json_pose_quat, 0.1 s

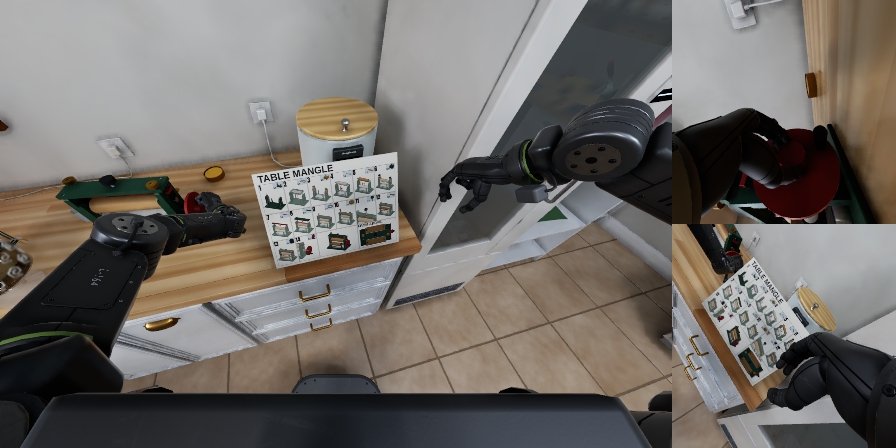R 432 -233 338, 0 0 -100, 82 58 0, 26, tips 13 20 104, 20 59 105, 5 59 106, -8 34 55, -18 33 50. L 647 464 85, 10 90 -43, -94 -6 -34, 27, tips 12 -17 104, 19 -58 105, 5 -56 105, -9 -36 47, -18 -35 43. Base. Head 0 52. Camera 130 0 657, 61 0 -79, 0 -100 0
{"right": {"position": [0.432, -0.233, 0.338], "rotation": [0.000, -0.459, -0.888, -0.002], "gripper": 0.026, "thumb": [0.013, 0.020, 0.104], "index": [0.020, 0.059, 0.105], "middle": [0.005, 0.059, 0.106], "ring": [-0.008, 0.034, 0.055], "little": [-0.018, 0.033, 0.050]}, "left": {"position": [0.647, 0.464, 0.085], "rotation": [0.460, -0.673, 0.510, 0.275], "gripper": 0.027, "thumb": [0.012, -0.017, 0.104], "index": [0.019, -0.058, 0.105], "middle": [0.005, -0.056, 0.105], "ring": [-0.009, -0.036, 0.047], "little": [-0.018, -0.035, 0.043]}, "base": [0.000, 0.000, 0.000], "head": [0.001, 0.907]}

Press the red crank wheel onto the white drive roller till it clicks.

{"right": {"gripper": 0.027, "thumb": [0.012, 0.019, 0.104], "little": [-0.018, 0.033, 0.049]}, "left": {"position": [0.647, 0.470, 0.085], "gripper": 0.013, "thumb": [0.014, -0.047, 0.095], "index": [0.019, -0.044, 0.101], "middle": [0.005, -0.041, 0.098]}}
